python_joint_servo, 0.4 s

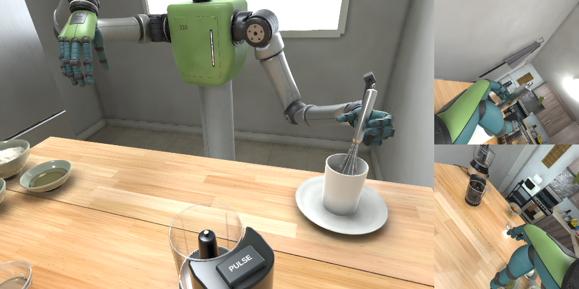R joints 95 21 -67 89 70 -87 40, 588 0 313, 0 0 -100, 90 43 0, 96, tips 15 -12 123, 21 106 124, 4 106 125, -13 107 122, -28 104 102. L joints -9 21 53 105 101 -36 27, 439 577 202, 84 -49 23, -48 -87 -9, 55, tips 15 -12 125, 24 -83 126, 6 -83 126, -10 -40 62, -21 -39 56. Camera 1043 566 484, -75 -42 -51, -45 89 -7
right.servo_j([1.664, 0.369, -1.174, 1.560, 1.224, -1.515, 0.695])
right.gripper.move(0.096)
right.move_thumb(0.015, -0.012, 0.123)
right.move_index(0.021, 0.106, 0.124)
right.move_middle(0.004, 0.106, 0.125)
right.move_ring(-0.013, 0.107, 0.122)
right.move_little(-0.028, 0.104, 0.102)
left.servo_j([-0.156, 0.361, 0.923, 1.837, 1.756, -0.621, 0.476])
left.gripper.move(0.055)
left.move_thumb(0.015, -0.012, 0.125)
left.move_index(0.024, -0.083, 0.126)
left.move_middle(0.006, -0.083, 0.126)
left.move_ring(-0.010, -0.040, 0.062)
left.move_little(-0.021, -0.039, 0.056)

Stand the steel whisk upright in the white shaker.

left.servo_j([-0.248, 0.306, 1.044, 1.900, 1.841, -0.700, 0.452])
left.gripper.move(0.088)
left.move_thumb(0.015, 0.004, 0.125)
left.move_index(0.024, -0.098, 0.126)
left.move_middle(0.006, -0.098, 0.126)
left.move_ring(-0.010, -0.040, 0.065)
left.move_little(-0.021, -0.039, 0.059)
